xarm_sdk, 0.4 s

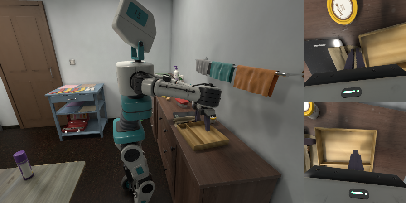R 479 -218 77, 17 -2 -99, -13 -99 0, 0. L 524 -20 17, -1 0 -100, -13 -99 0, 8. Base. Camera -86 -929 588, 24 91 -35, 97 -26 -2
right.set_servo_cartesian([478.9, -218.1, 77.3, -179.7, -9.8, -7.6])
right.set_gripper_position(0)
left.set_servo_cartesian([524.3, -20.0, 17.4, 179.7, 0.5, -7.5])
left.set_gripper_position(52)
base.move(0.0, 0.0, 0.0)

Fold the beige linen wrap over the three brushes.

right.set_servo_cartesian([509.9, -270.3, 49.3, -179.8, -10.0, -7.7])
left.set_servo_cartesian([524.4, -19.8, 17.8, 179.7, 0.5, -7.5])
left.set_gripper_position(59)
base.move(0.0, -0.1, 0.0)
